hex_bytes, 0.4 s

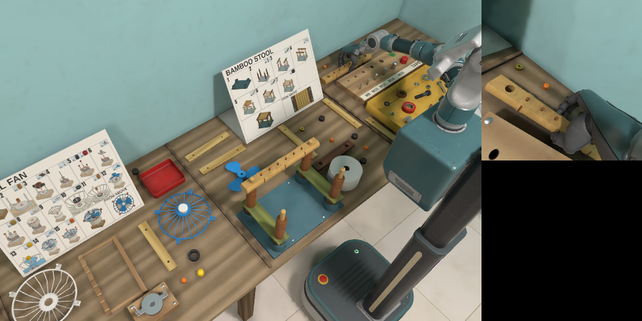R 484 1162 1424, 0 100 0, -61 0 79, 28, tips 16 21 124, 24 64 125, 6 64 125, -10 40 60, -20 38 54. Base. Camera 1181, 0 80 61, 100 0 0

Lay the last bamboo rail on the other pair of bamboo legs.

8067E55B4800800800DD1800800800800800800800800800800800800800800800800800800
